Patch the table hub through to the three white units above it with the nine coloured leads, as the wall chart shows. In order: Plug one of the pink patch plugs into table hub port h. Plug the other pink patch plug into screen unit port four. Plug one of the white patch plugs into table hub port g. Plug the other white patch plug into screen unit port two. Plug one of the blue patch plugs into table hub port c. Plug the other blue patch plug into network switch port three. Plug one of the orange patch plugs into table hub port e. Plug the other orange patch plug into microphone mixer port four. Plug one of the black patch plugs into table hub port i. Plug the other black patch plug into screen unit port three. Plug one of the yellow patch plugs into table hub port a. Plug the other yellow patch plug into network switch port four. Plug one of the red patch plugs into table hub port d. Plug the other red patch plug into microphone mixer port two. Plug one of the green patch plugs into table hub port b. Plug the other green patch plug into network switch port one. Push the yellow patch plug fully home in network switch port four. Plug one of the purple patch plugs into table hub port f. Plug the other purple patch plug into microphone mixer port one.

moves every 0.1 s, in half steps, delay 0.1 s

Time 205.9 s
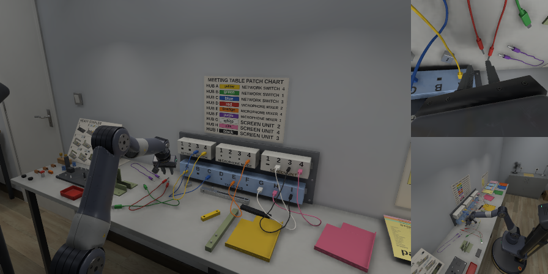C517 R448640544504585552400500507030e422559437

R490518506
hold
hold
hold
R501524497501498502500
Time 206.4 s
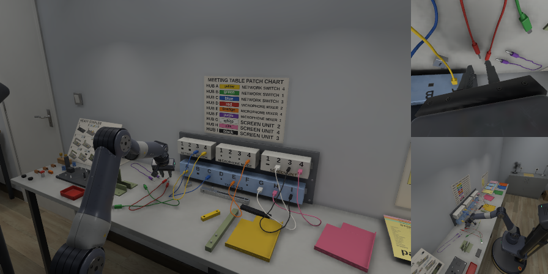C517 R446644546503585553400501504030e422560440

R502548499
R502554499498498501500
R499546498
R501534497
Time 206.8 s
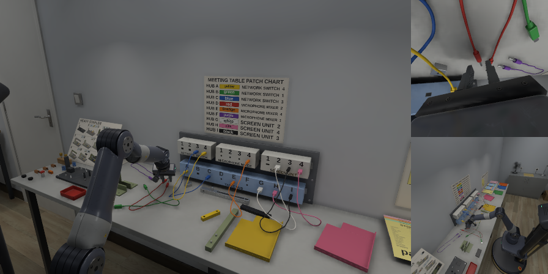C517 R446654546501585553400500503030e424564444

R501522497
R502508499
R499502498
hold
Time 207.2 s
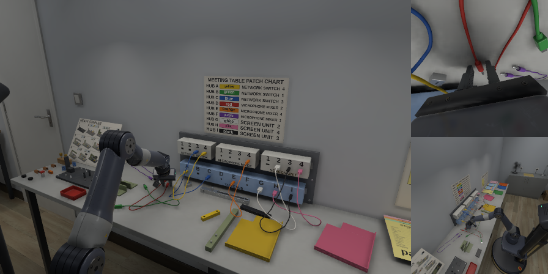C517 R446658546501585553400500503030e424565445

R499500498500500500470
hold
hold
R502500499
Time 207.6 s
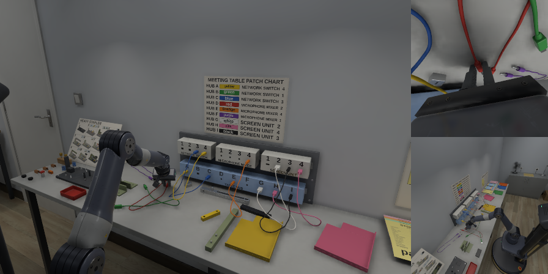C517 R446658546501585553400500503013e424564445

hold
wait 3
R501470495
R501440490
R496418481502502499500
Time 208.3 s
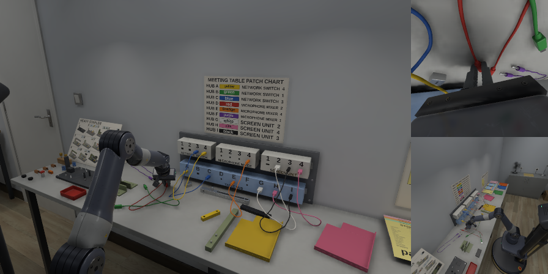C517 R446656545501585552400500503012e424564444

R489412474500504500500
R476404461500504500500
R465400446500504500500
R457400437500506500500
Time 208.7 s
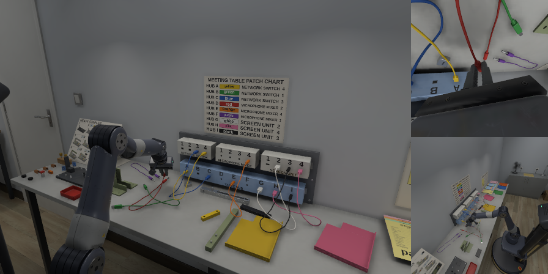C517 R443637540503585553400500505012e420556433

R459402436500506500500
R458404434500504500500
R459406431498504501500
R459408429499504503500
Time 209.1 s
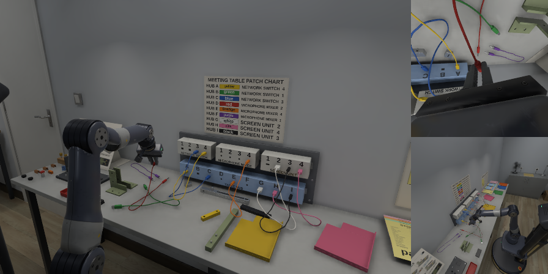C517 R433613524505585553400500509012e411546410

R459408429501504502500
R458408427500504500500
R461408428502506499500
R465402435507504500500
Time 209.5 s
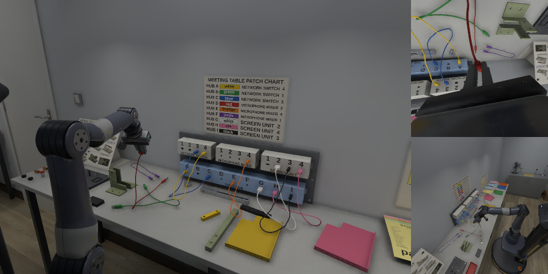C517 R425596511507585553401500512012e408544396

R472394445513504499500
R480398459517504497500
R486406473520502498500
R492412484522500498500
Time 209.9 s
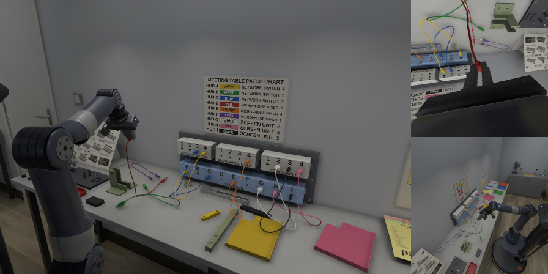C517 R418571498510578562401500516012e406545379

R496412489524500497500
R500412496527502495500
R503410501529502494500
R505408504532500495500
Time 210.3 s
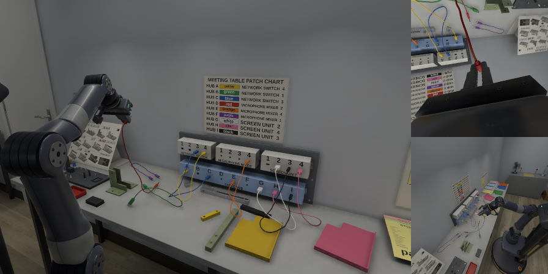C517 R417552497513565575401500517012e406546374

R506408506532500495500
R507408508534502494500
R505408509535500496500
R504408507535500496500
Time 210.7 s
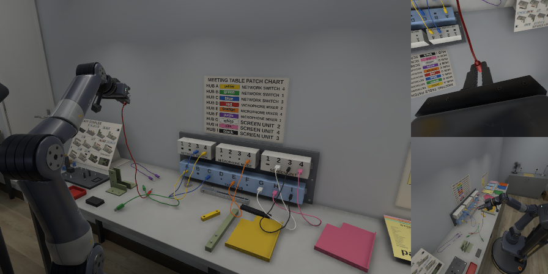C517 R418532498516544588402500517012e406546372

R506408506534500494500
R507408503534500494500
R507408503532502495500
R505408504532502495500
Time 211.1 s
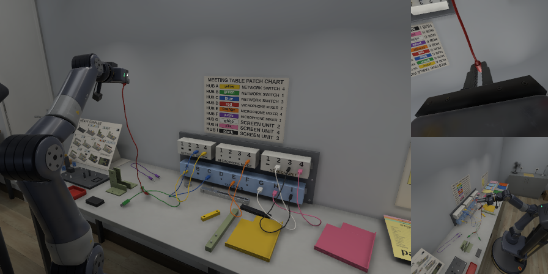C517 R419512499517520596402500517012e406546373

R506412506532500495500
R505424504529500494500
R504442500521500497500
R502468499513500499500
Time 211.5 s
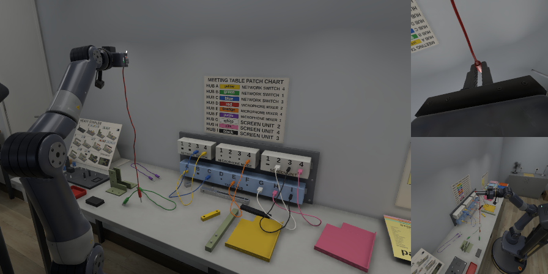C517 R420494501518498598402500518012e406545375

R503490501
hold
hold
R502502499
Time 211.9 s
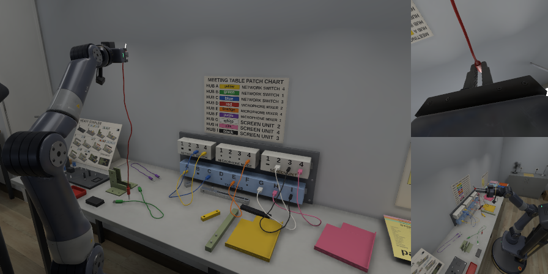C517 R420491501518494598402499518012e406545376

hold
hold
hold
hold
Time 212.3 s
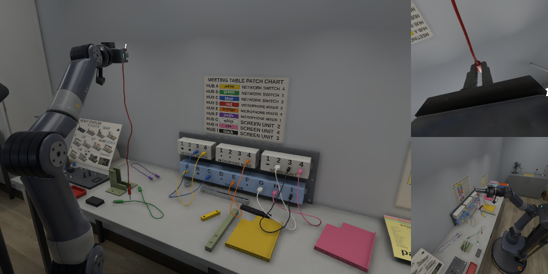C517 R420491501518495598402499518012e406545375

hold
hold
hold
hold
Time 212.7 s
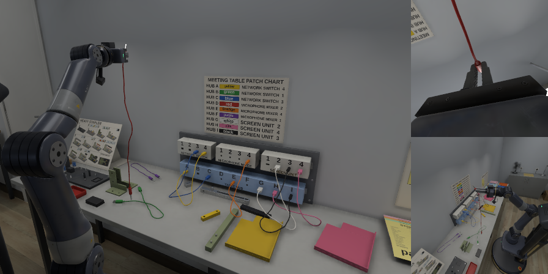C517 R420492501518495598402499518012e406545375

hold
hold
hold
hold
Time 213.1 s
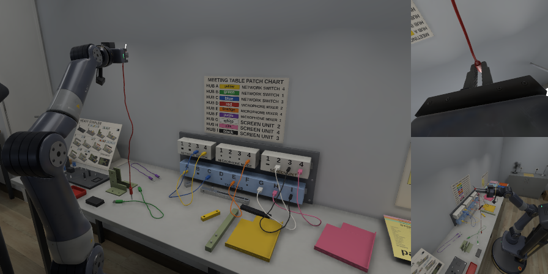C517 R420492501518495598402499518012e406545375

hold
hold
hold
hold
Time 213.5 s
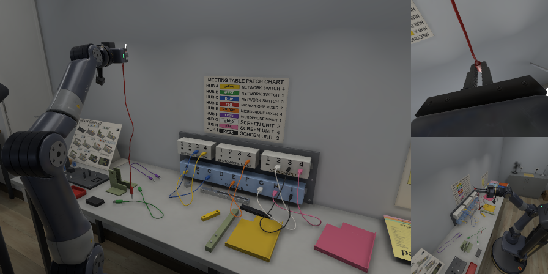C517 R420492501518495598402499518012e406545375

hold
hold
hold
hold
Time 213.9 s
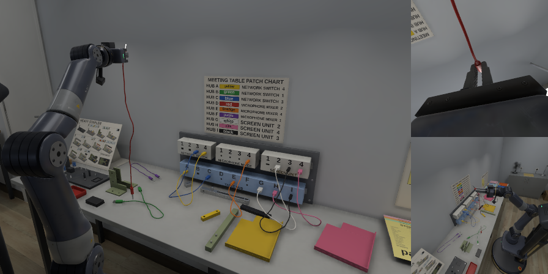C517 R420492501518495598402499518012e406545375

hold
R505500497500502500500
R528502488496506500500
R553504475494512501500
R567504467494516501500
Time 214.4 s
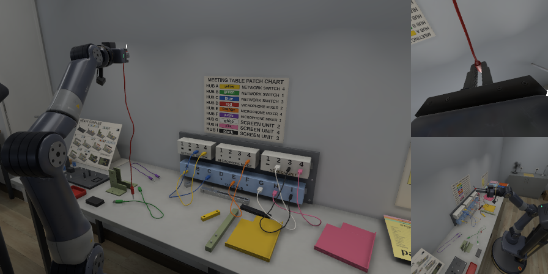C517 R424492499521497598402500521012e405546374

R570506465492518502500
R573506466492518502500
R573508466492518502500
R572510464492518502500
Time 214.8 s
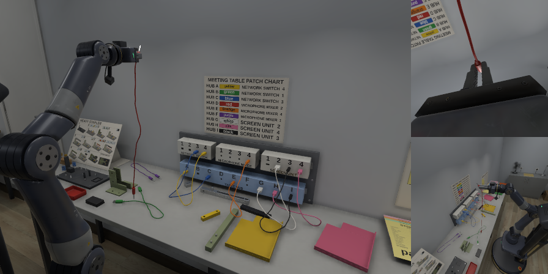C517 R439493491533502594406500533012e402546373

R572512464493518504500
R571514467495518503500
R571516467495518503500
R570516465495518503500
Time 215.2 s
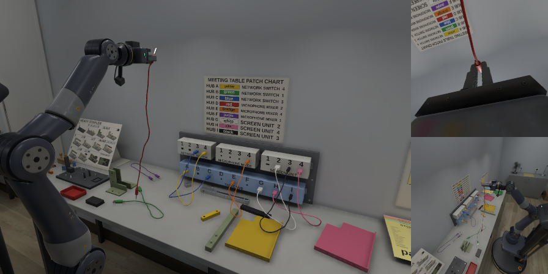C517 R454496484545508589411499545012e398546374

R570518465497518502500
R568522466496518500500
R567526467497516502500
R567528467497516502500
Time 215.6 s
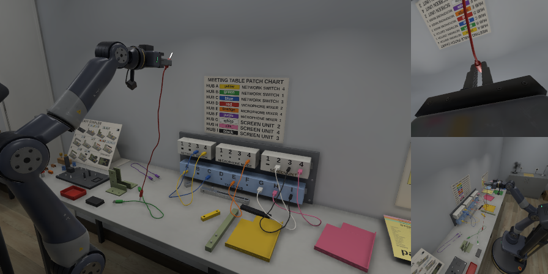C517 R469501476556511582417500556013e395546376

R566530470495516503500
R562542479491514505500
R558560491489510509500
R546584514485504514500
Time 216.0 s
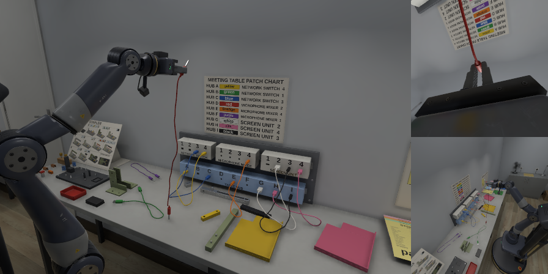C517 R483509471564517575424500564013e394546379

R537604534480498517500
R527614545476492519500
R520618549475490520500
R517616548475490520500
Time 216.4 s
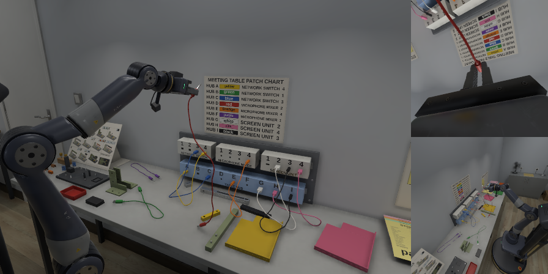C517 R490529477560533573422500563013e398545382

R518618550475492520500
R517616548476492519500
R516616546477492516500
R515616545477492516500
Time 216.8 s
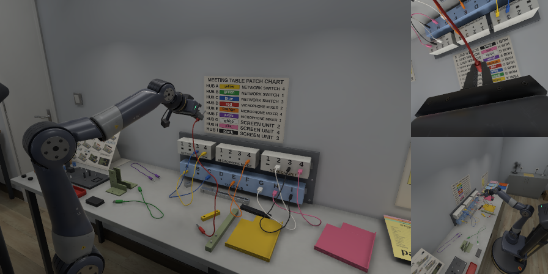C517 R494558488547557568418499557013e409544392

R517616544478492513500
R517614544479492512500
R517616544479492512500
R516616542479492512500
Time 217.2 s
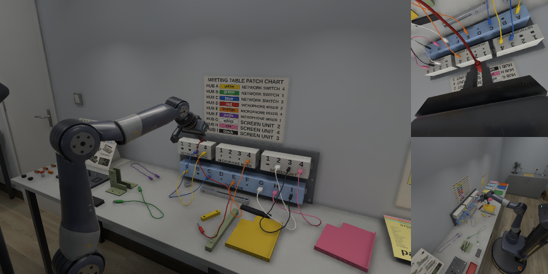C517 R497580497538570561415500553013e416545400

R515614540481494511500
R515612537485496509500
R514612536486496508500
R513608534490496506500
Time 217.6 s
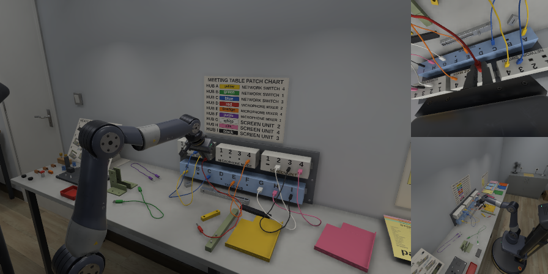C517 R501609507528582550413499549013e430551416

R513602529493496504500
R512600528497498502500
R514596527
R517580532
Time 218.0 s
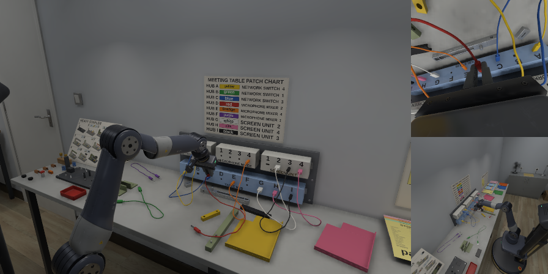C517 R503629513524585547412499547013e436556424

R519558535
R518540538
R517526536
R511512522
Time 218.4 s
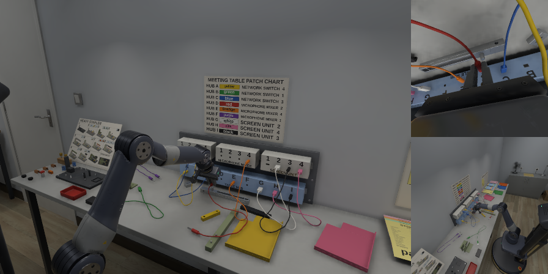C517 R508644522524585547412499547013e444565435

hold
hold
hold
hold
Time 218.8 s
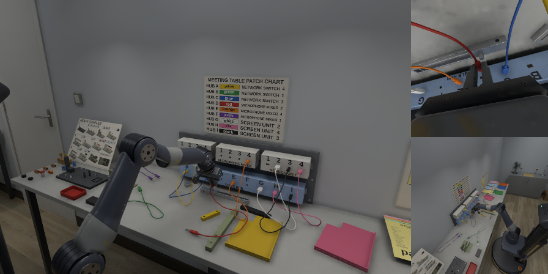C517 R509645524524585547412499547013e444565435

hold
hold
hold
hold
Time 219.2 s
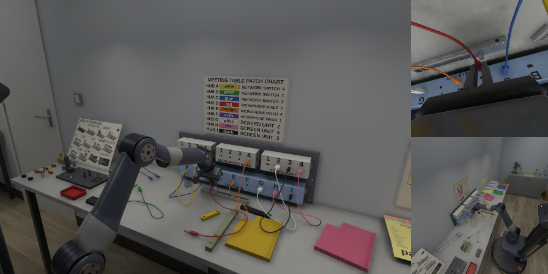C517 R509645524524585547412499547013e444565435

hold
hold
hold
hold
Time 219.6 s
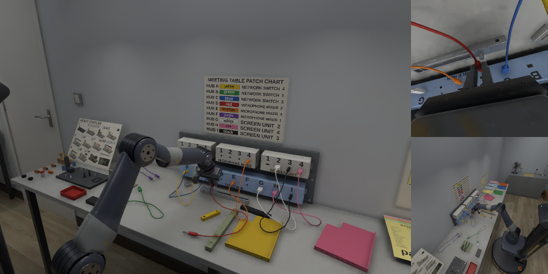C517 R509645524524585547412499547013e444565435

hold
hold
hold
hold
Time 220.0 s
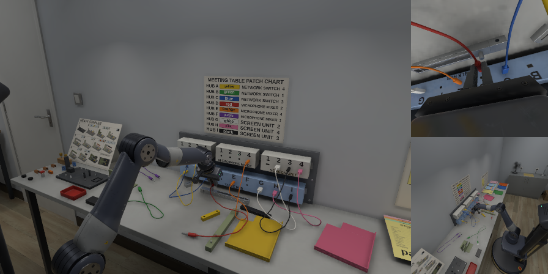C517 R509645524524585547412499547013e444565435

hold
hold
hold
hold
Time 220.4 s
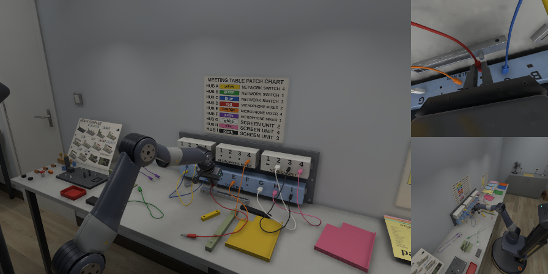C517 R509645524524585547412499547013e444565435

hold
hold
hold
hold
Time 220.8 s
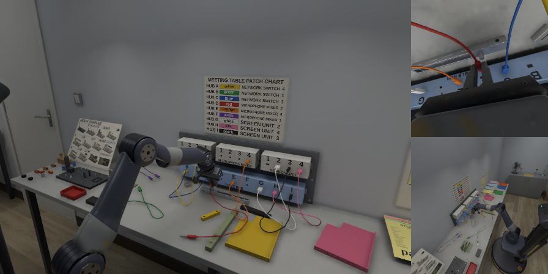C517 R509645524524585547412499547013e444565435

hold
hold
hold
hold
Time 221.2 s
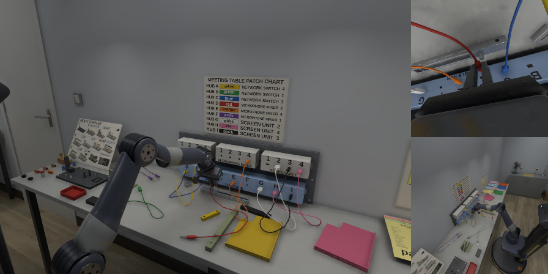C517 R509645524524585547412499547013e444565435

hold
hold
hold
hold
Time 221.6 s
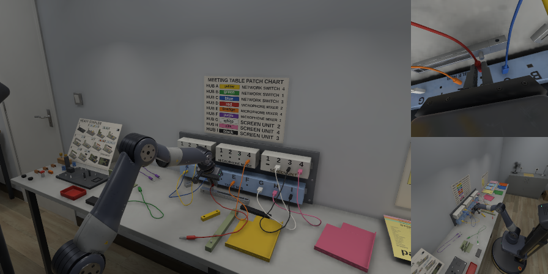C517 R509645524524585547412499547013e444565435

hold
hold
hold
hold
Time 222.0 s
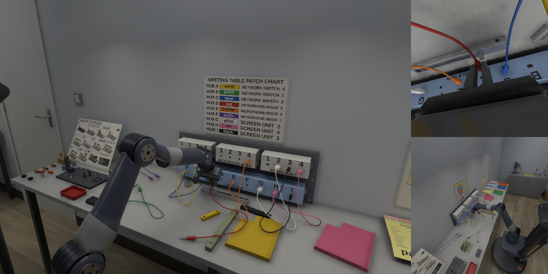C517 R509645524524585547412499547013e444565435

hold
hold
hold
hold
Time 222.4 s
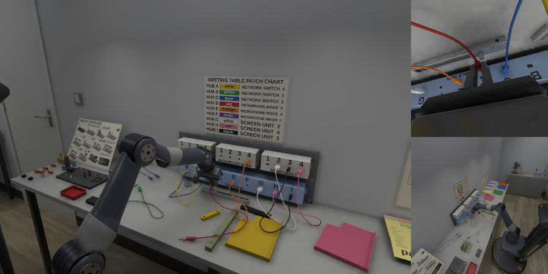C517 R509645524524585547412499547013e444565435

hold
hold
hold
hold
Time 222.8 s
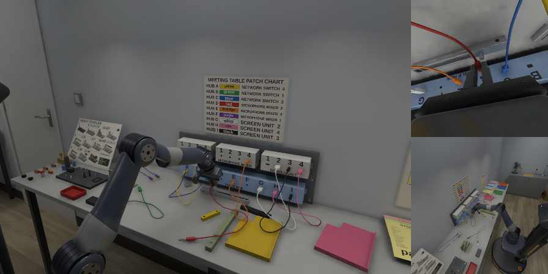C517 R509645524524585547412499547013e444565435

hold
hold
hold
hold
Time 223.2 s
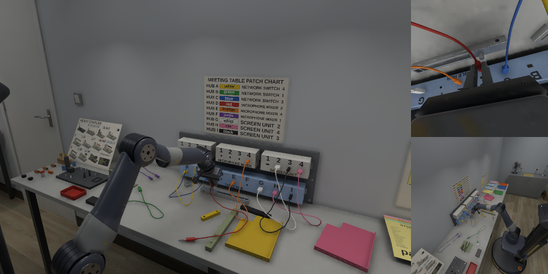C517 R509645524524585547412499547013e444565435

R505496501
R512494504498502501500
R516492504
R515492505
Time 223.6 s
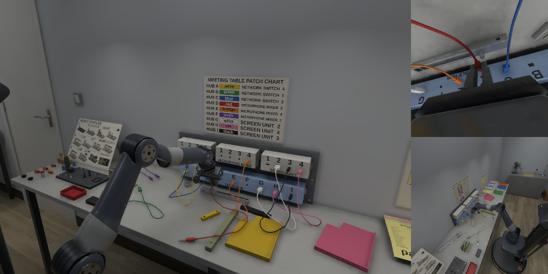C517 R510645525524585546412499547013e445567436

R510496505
R507502508
R504502507
R504502507
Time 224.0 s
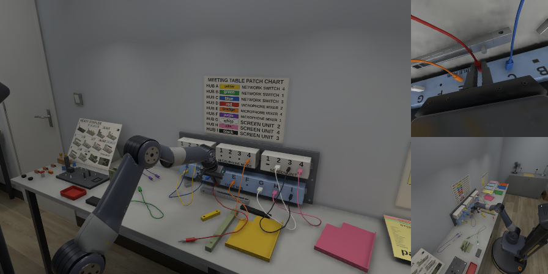C517 R513645526524585546412499547013e447568438

R503500505
R504498507
R507498515
R510498520
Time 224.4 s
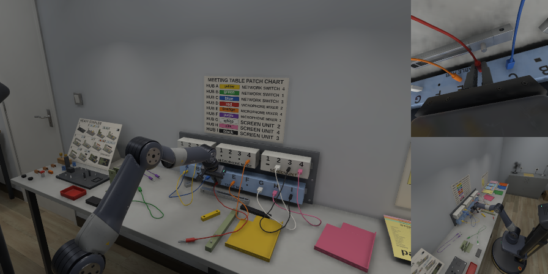C517 R514645528524585546412499547013e447570439

R511498522
R513498525500500500500
R514498527
R518500534
